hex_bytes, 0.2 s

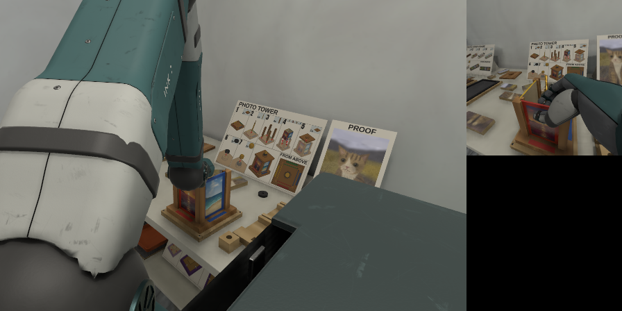R -106 386 732, -47 69 55, 69 -10 71, 17, tips 15 31 124, 21 62 125, 5 62 125. Base. Camera 535, 2 39 92, 100 -5 0

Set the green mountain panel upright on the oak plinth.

8378077C9800800800D3180480F80A800800800800800800800800800
